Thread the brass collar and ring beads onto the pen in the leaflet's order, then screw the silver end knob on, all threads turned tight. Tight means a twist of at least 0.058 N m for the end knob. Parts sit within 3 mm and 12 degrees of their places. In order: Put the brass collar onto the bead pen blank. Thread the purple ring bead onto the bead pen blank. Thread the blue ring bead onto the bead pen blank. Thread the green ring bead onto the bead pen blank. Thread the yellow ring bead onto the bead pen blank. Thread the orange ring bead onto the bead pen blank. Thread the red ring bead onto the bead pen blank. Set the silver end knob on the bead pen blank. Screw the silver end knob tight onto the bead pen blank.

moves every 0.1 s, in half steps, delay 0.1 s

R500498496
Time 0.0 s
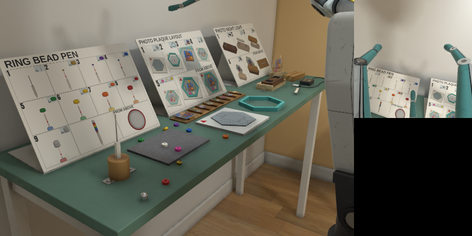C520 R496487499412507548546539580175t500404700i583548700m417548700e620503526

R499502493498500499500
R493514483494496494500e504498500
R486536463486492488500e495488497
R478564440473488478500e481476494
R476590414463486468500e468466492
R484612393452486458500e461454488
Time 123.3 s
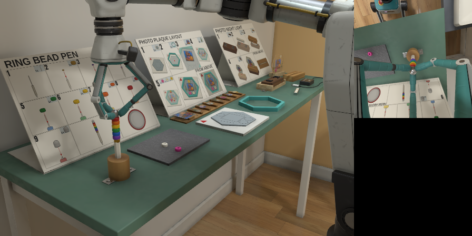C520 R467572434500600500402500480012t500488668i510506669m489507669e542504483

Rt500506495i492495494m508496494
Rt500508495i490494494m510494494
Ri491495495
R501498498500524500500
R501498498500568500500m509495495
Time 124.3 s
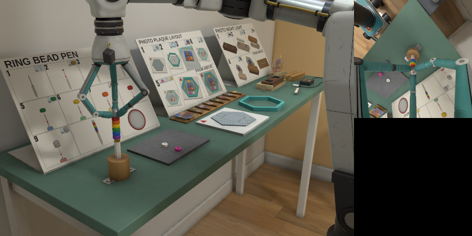C520 R467572434500600500412500547011t500489666i510505667m489506667e542502483

R500498496500650500500
R500498496500650500500
R501498498500650500500
R501498498500650500500t500506497i490496495
R501498498500650500500e500478496
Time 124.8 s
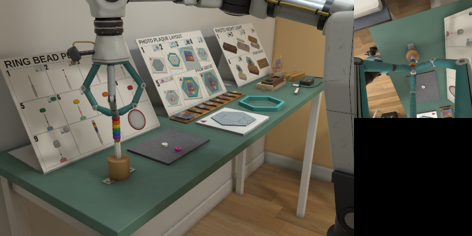C520 R467572434500600500496500600011t500489666i510505667m489506667e542500482

R501498498500650500500
R502496496500650500500
R502496496500652500500
R499496497500652500500
R501498498500650500500
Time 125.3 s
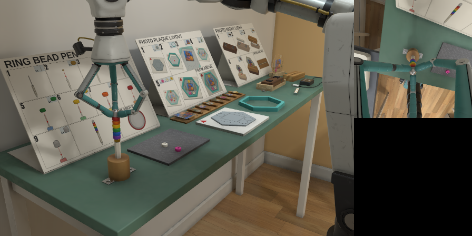C520 R467572434500600500584500554011t500489667i510505667m489506667e543496481

R499498497500650500500
R502498496500650500500
R502498496500650500500
R502498496500650500500
R499498497500650500500e503470486
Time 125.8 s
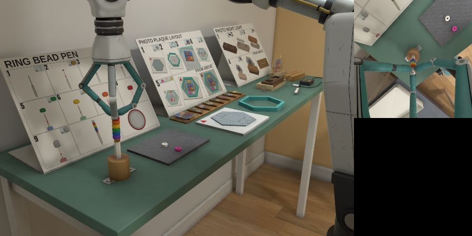C520 R467572434500600499589500454011t500489666i510506667m489506667e544492480

R499498497501650498500
R499498497501650498500
R499498497500652500500
R501498498500652500500
R501498498500650500500i490497495m509494494
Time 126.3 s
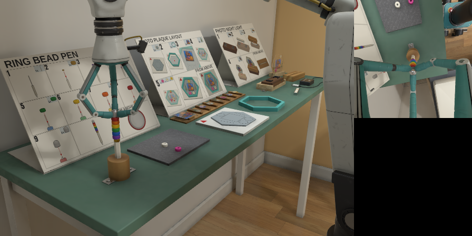C520 R467572434500600500505500400011t500489666i510506667m489506667e544486477

R501498498500650500500
R501498498500626500500
R501498498500582500500
hold
hold
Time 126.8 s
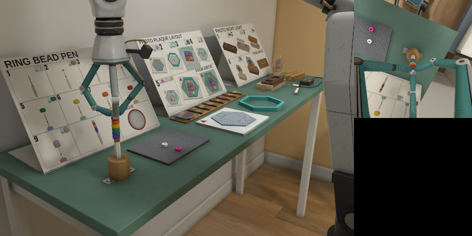C520 R467572434500600500423500436011t500489666i510506667m489506667e545481474

hold
hold
Rt500505498i492498496m507496496
Rt500502499i497499499m503498499
Rt500499500i501500500m499500500
R499498497t500498500
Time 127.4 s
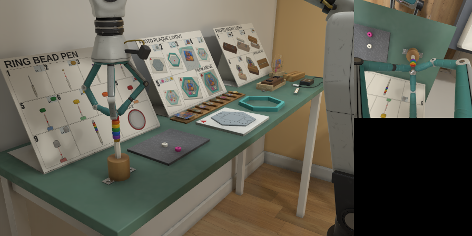C520 R467572434500600499420500441011t500489667i510506667m489507667e545480474

Rt500498500i502501500m498501500
Rt500498500i502501500m498501500
Rt500496500i505503500m496502500
R501498498t500496500m497502500
hold
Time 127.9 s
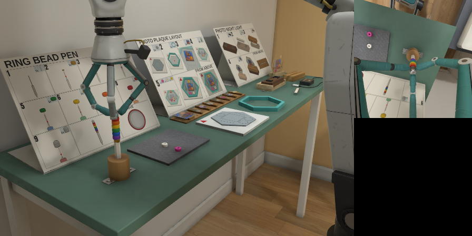C520 R467572434500600499420500440020t500484667i514508667m485508667e545481474

hold
R501498498500492500500
R501498498500454500500
R501498498502410501500
R501498498502376501500
R501498498500358500500
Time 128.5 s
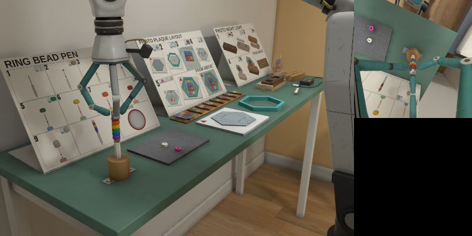C520 R467572434500600499433500425024t500482667i516509667m484509668e545482475

R499498497500352500500t500499501
R501500498500350500500
R499500497502350501500
R502500496502350501500
R502498496502350501500
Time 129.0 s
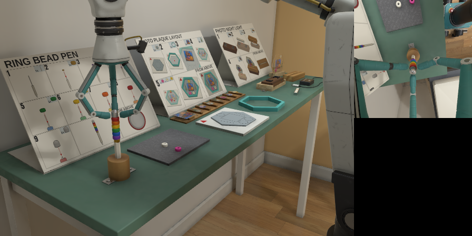C520 R467572434500600499528499404024t500481668i516509667m484509668e544488478

R501498498500350500500
R499498497500350500500
R501500498500350500500
R499498497502350501500e497518505
R502498496502350501500
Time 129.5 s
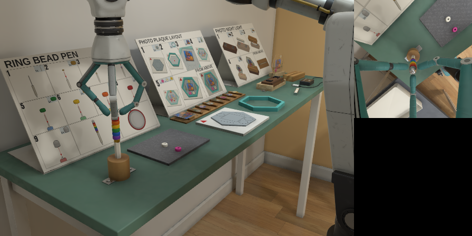C520 R467572434500600499599500486024t500481668i516509667m484509668e543494481

R501498498500350500500
R502500496500350500500
R501500498500350500500
R499498497500350500500
R499498497500350500500
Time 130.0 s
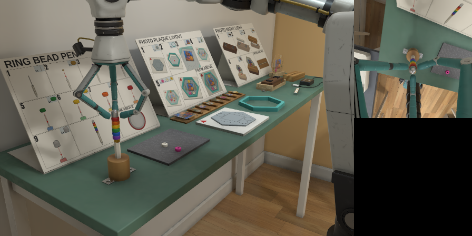C520 R467572434500600500570500571024t500481668i516509667m484509668e543497482

R501500498500350500500
R501498498500350500500
R501498498500350500500
R500498496500350500500
R499500497500350500500
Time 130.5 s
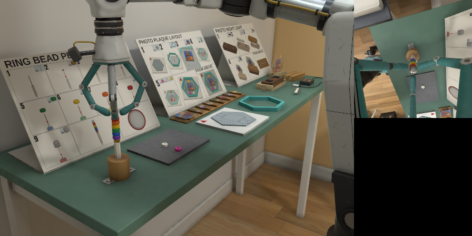C520 R467572434500600500474500597024t500481668i516509667m484509668e542501482

R499498497500350500500e498508499
R501498498500350500500
R502498496500348500500
R502500496500356500500
R501500498500396500500
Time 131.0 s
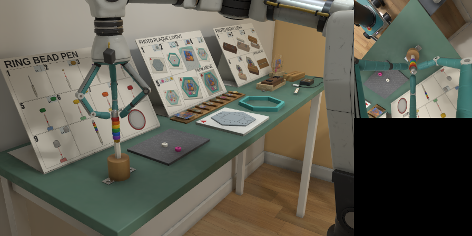C520 R467572434500600500403500526024t500481668i516509667m484509668e542503483

R501498498500440500500
hold
Rt500503500i498499500m502499500
Rt500505500i496498500m504498500
Rt500506500i496498500
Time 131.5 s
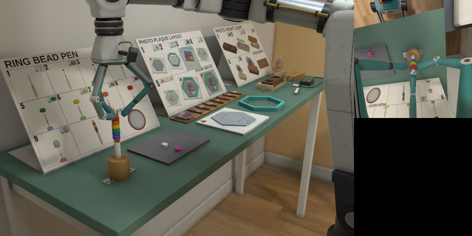C520 R467572434500600500402500480024t500482668i516509667m484509668e542504483

Rt500505500i496498500m504498500
Rt500505500i496498500m504497500
Rt500506500i496497500m504497500
Rt500502498i498498498m502499498
Rt500504496i494496496m506497496
R499500497t500507494i490494493m509495493
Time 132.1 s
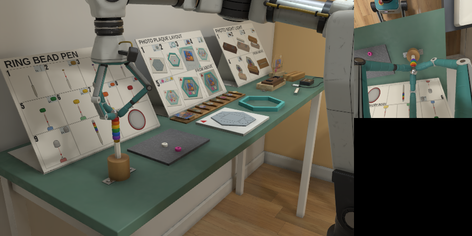C520 R467572434500600500402500480012t500490669i511507668m489506668e542504483

hold
R499498497500508500500
R501498498500546500500i491495495m508495495
R501498498500592500500
R501498498502626501500
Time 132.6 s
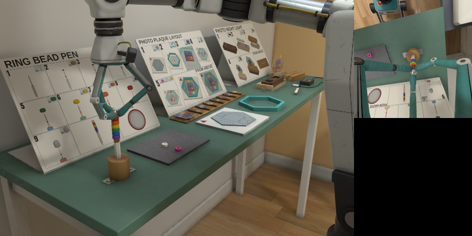C520 R467572434500600500401500486011t500490667i511506667m489506667e542504483

R502498496502642501500
R500498496500648500500
R501498498500650500500
R501498498500650500500
R501498498500650500500e504480497
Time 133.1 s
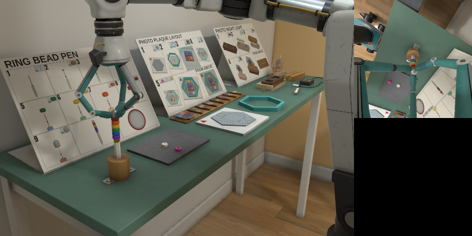C520 R467572434500600500430500572011t500490667i511506667m490507667e542503482

R499498497500650500500
R501498498500650500500
R501498498500650500500
R501496498500650500500
R501496498500650500500i490496495m508495496
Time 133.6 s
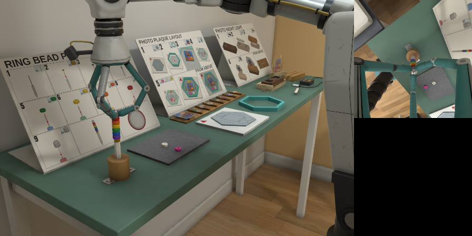C520 R467572434500600500527500596011t500490667i511506667m490507666e542499482

R501498498500652500500
R502498496500652500500
R502498496500652500500
R502498496500650500500
R501498498500650500500
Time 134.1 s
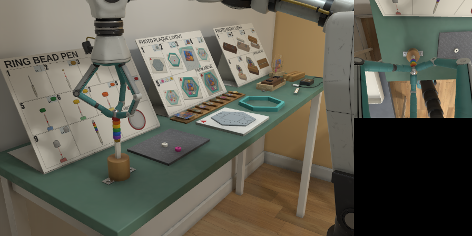C520 R467572434500600500597500525011t500490667i511506667m490507667e543496481

R499498497500650500500i489497494m507494495e503476490
R501498498500650500500t500505497i490498495m505494496
R500498496500650500500t500503498i491500496m504494497
R502496496500650500500i491501496m504493497
R499496497500652500500
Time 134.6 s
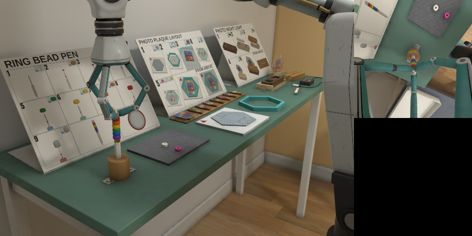C520 R467572434500600500571500429011t500490666i512504667m490509667e544491479

R499498497500652500500
R499498497501652498500
R499498497501650498500
R501498498500650500500
R499498497500644500500
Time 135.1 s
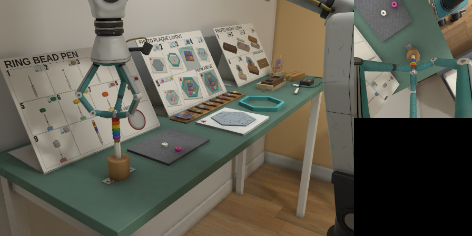C520 R467572434500600500474500403011t500489667i511506666m490507667e544486477

R501498498500606500500
R501498498t500505498m503493497
hold
Rt500506498i491498496m504495497
Rt500506497i490497495m506495496
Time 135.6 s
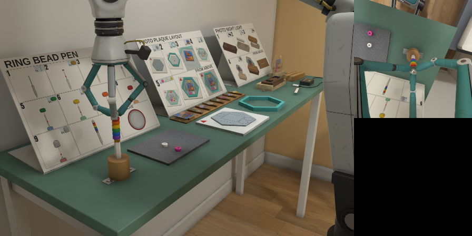C520 R467572434500600500420500439011t500489667i511507666m490505667e545482475

Rt500507497i489497495m507494496
Rt500503498i494498497m504497498
Rt500499500i499500500m500500501
Ri501500500m499500500
Rt500498500i501501500m498501500
Rt500498500i502502500m498501500
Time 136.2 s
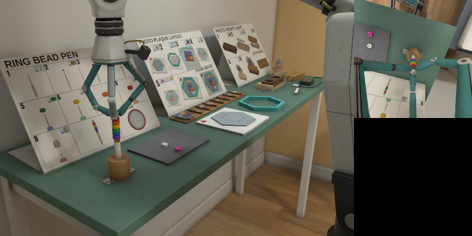C520 R467572434500600500420500440013t500488667i512507667m489506667e545482475

Rt500497500i502502500m497501500
Rt500495500i504502500m497502500
Ri502501500m497502500
hold
hold
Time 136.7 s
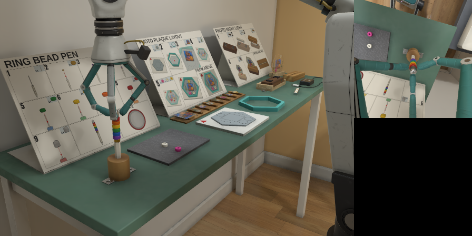C520 R467572434500600500420500440023t500482667i516509667m485508667e545482475

R499498497500478500500
R499498497500438500500
R501498498500400500500
R501498498500376500500
R501498498500366500500e494524511
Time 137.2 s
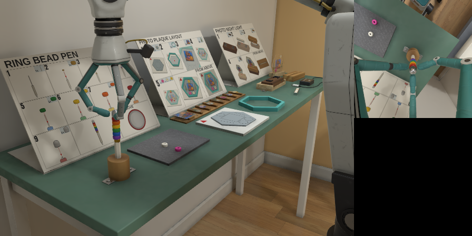C520 R467572434500600500445500416024t500482667i516509667m484509667e545484476

R501498498500364500500
R499498497502362501500
R502500496502362501500
R499498497500362500500
R501498498500362500500
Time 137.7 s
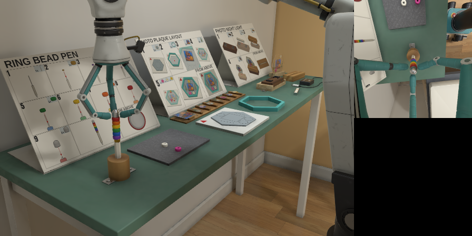C520 R467572434500600500536500407024t500482667i516509667m484509667e544488478

R501498498500384500500
R502498496500426500500
hold
hold
Rt500505500i496498500m504498500
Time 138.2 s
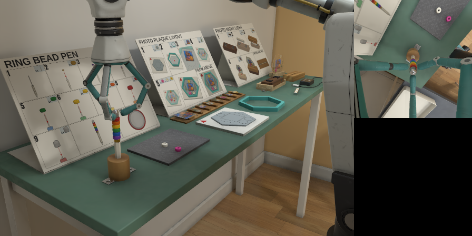C520 R467572434500600500583500444024t500482667i516509667m484509667e543492480

hold
Rt500505500m504498500
Rt500505500i496498500m504498500
Rt500505500m504498500
Rt500501500i500499500m501500500
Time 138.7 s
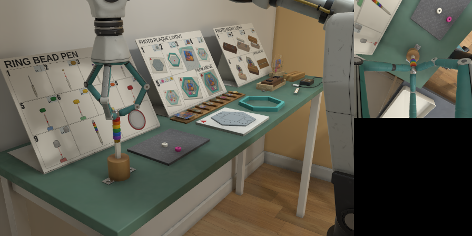C520 R467572434500600500583500444013t500488668i511507667m489506668e543492480

Rt500502497i497497497m504498497
Rt500505495i493495495m507496495
Rt500508495i490495494m509495494
Rt500507496
R499498497500522500500t500506497m508495496
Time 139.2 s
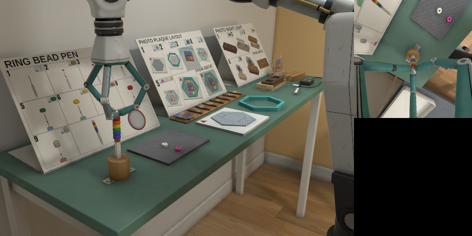C520 R467572434500600500583500444011t500490666i511506666m490506666e543492480

R499498497500562500500
R499498497502600501500
R501498498502624501500
R501498498500634500500
R501498498500638500500e506474489
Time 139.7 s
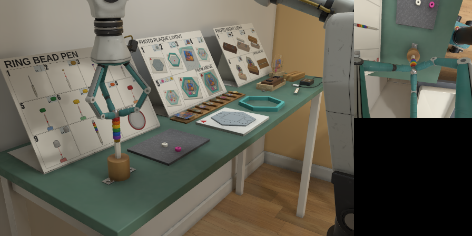C520 R467572434500600500543500410011t500489666i512504666m491508667e544490479

R501498498500638500500t500503498i491501497m503493497
R501498498500638500500i490502497
R501498498500638500500i490503497m502491497
R501498498500640500500t500504498i492501497
R499498497500616500500
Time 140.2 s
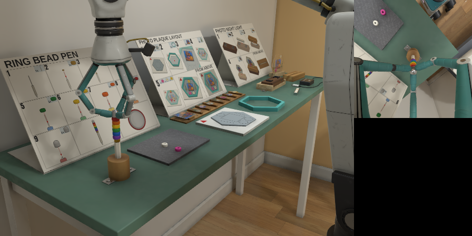C520 R467572434500600500452500412011t500489666i511505666m490507667e545485476

R499498497500576500500
hold
hold
Rt500505498i492497496m505497497
Rt500506497i491496495m506496496
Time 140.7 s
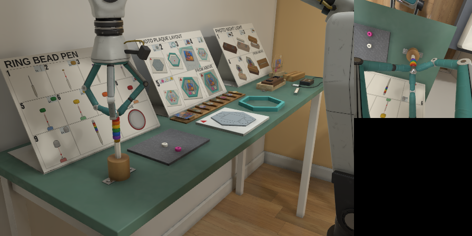C520 R467572434500600500420500440011t500489666i511507667m490504667e545482475

R501498498500502500500m507496496
R501498498500516500500t500506497
R502498496500528500500
R502498496501526498500
hold
R499498497502508501500
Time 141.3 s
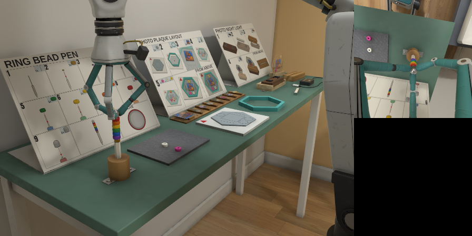C520 R467572434500600499413500450011t500489666i512507667m491505666e545481474

hold
hold
hold
Rt500503499i494498498m503498498
Rt500501500i499500500m500500501
Rt500499500i501500500m499501500
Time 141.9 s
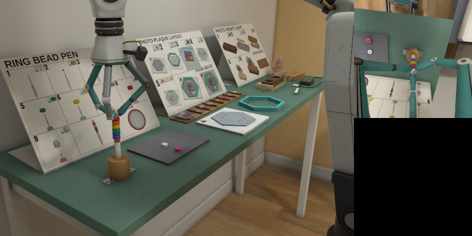C520 R467572434500600500412500452011t500489666i512507667m491505666e545481474

Rt500498500i501501500m498501500
Rt500497499i501501499m498501499
Rt500497500i502502500m497501500
Rt500491500i506504500m493504500
Rt500493501i504503501m493504501
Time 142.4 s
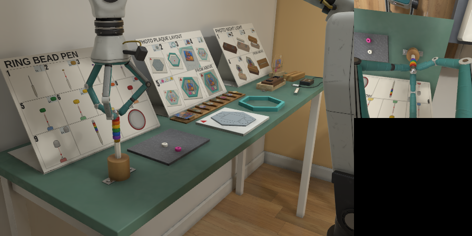C520 R467572434500600500412500452018t500485667i515508667m488507667e545481474

hold
hold
R502492496
R502482496
R504462497
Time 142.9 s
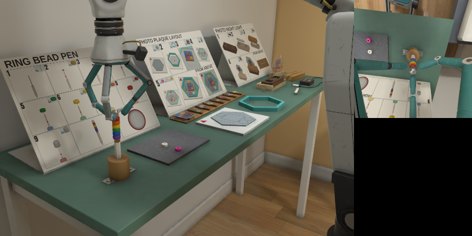C520 R467572434500600500412500452030t500479667i518511668m482511667e545481474

R511436497500498500500
R524426497500492504500i501500500
R543434496501480514500
R562448495502468522500
R574458495504462525500
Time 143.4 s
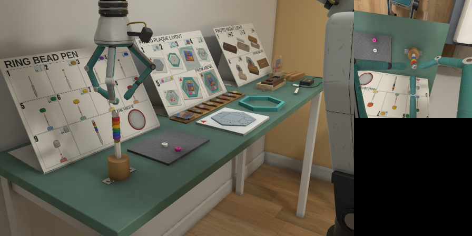C520 R470562434497600500414497449030t500479667i519511668m482511667e550474476

R581464494506460526500
R583466495508460527500
R583468493510460528500
R583468493510460528500
R583470493512460527500
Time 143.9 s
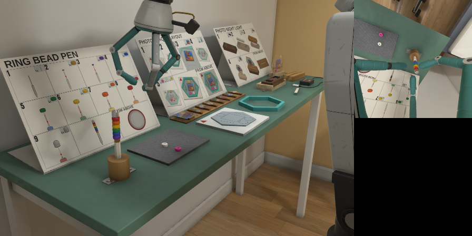C520 R484554434478597501433485427030t500479667i519511668m482511667e569464487

R583470493513460526500
R579472493516462525500
R570474493515466522500
R558478493513474518500
R541484495508480514500
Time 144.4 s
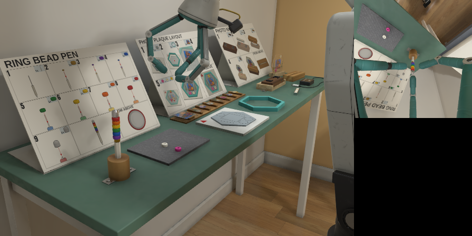C520 R499548433459591501458482411030t500479667i519511668m482511667e587457494

R525490496507488508500
hold
R505498496
Re506498501
hold
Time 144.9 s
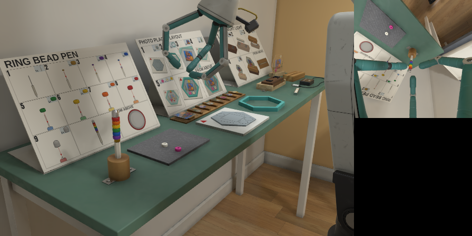C520 R504546433453588501467484407030t500479667i519511668m482511667e594456496

hold
hold
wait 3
R498498495
hold
hold
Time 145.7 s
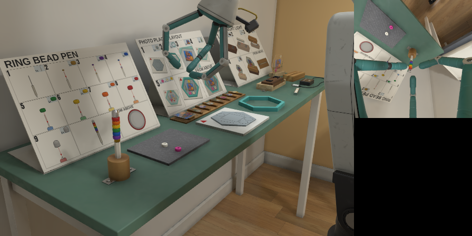C520 R504546433453588501467484407030t500479667i519511668m482511667e594456495

hold
hold
hold
hold
hold
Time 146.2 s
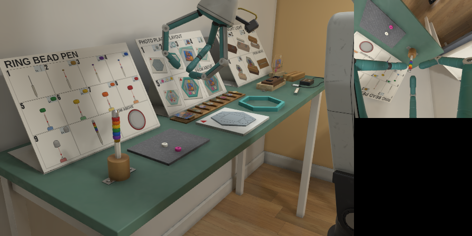C520 R504546433453588501467484407030t500479667i519511668m482511667e594455495

hold
hold
hold
hold
hold
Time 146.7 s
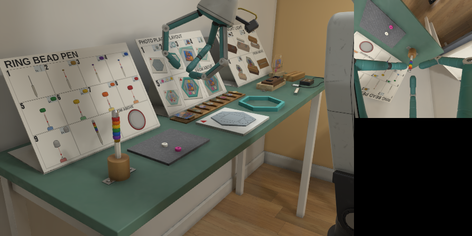C520 R504546433453588501467484407030t500479667i519511668m482511667e594455495

done
